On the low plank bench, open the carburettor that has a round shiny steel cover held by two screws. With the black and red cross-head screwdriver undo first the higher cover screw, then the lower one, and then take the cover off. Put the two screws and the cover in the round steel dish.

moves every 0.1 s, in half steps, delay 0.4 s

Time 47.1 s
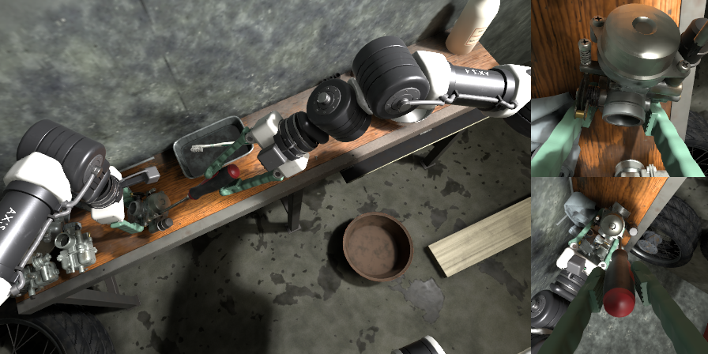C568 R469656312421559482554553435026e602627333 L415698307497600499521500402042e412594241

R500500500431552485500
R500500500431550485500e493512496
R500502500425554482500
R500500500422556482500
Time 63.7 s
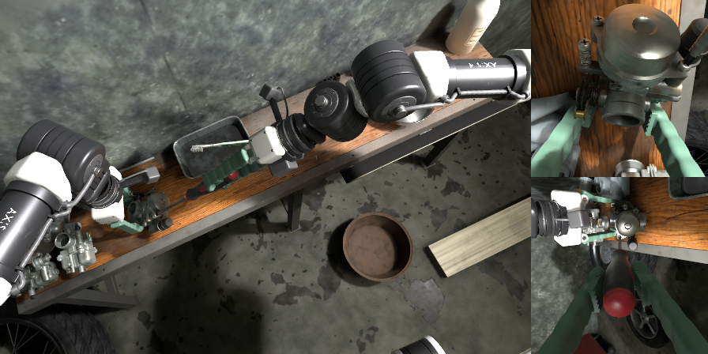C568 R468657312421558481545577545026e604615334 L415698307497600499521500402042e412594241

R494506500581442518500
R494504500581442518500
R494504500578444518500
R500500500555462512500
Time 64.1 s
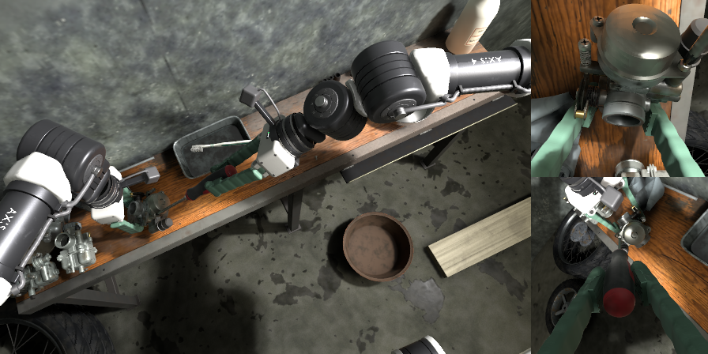C568 R468657312421558481510543590026e604608335 L415698307497600499521500402042e412594241

R507496501521486504500
R510494501477516494500e510500501
R506496503441542486500e507512501
R501500501425556482500
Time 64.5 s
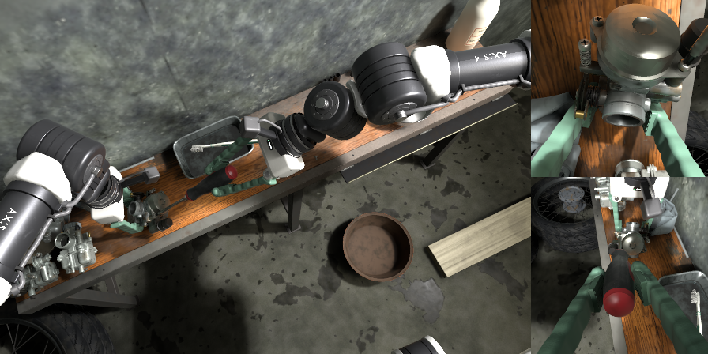C568 R468657312421558481462477589026e604601334 L415698307497600499521500402042e412594241

R499498501422560482500
R500500500422560482500
R500500500422558482500
R499500501422558482500e497530500
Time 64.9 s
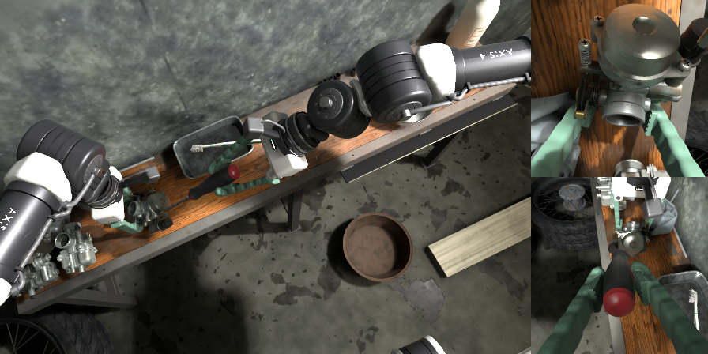C568 R469656312421559481470489595026e605601334 L415698307496600499521500402042e412594241

R499500501419558482500
R500502500419558482500
R501502501422558482500e499526499
R500500500422558482500
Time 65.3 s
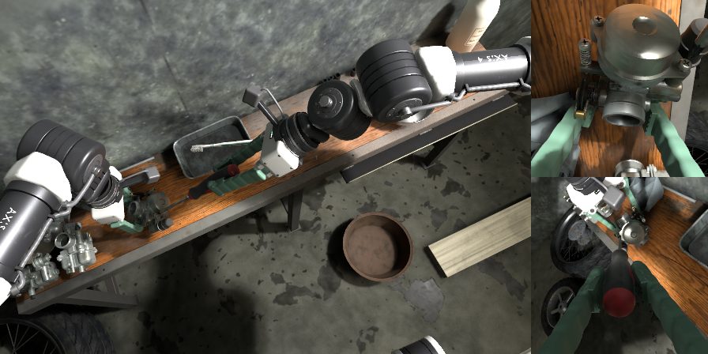C568 R469656312421559482515547587026e605609335 L415698307497600499521500402042e412594241

R500500500421558481500
R500502500421558481500
R499500499421558481500
R499500499421558481500e493524496
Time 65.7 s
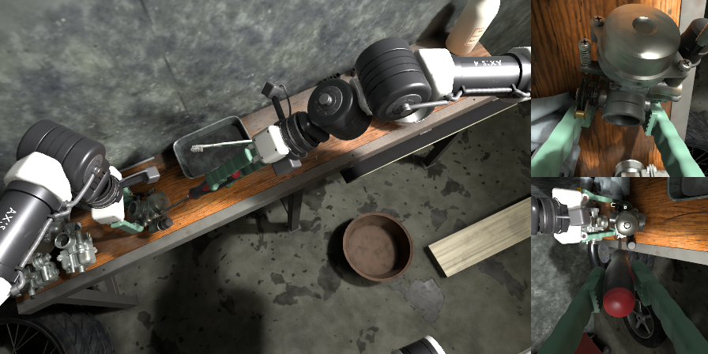C568 R469656312421558482552580531026e605615334 L415698307497600499521500402042e412594241

R500500500421558481500
R500500503421560481500
R499502501421560481500
R500500500422558482500e494524494
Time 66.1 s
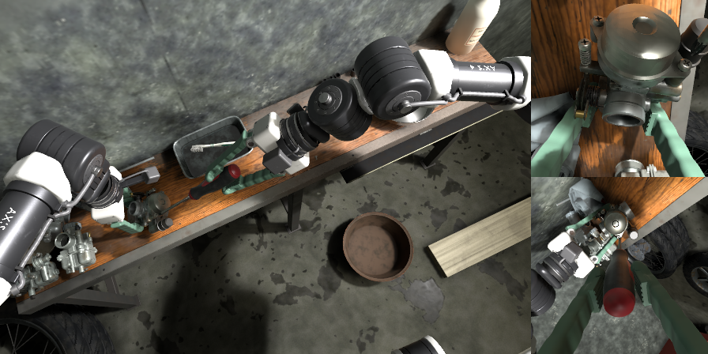C568 R469656312421558482560568458026e603622333 L415698307497600499521500402042e412594241

R500500500422558482500
R500500500421558481500
R499500501421558481500
R499500501422558482500
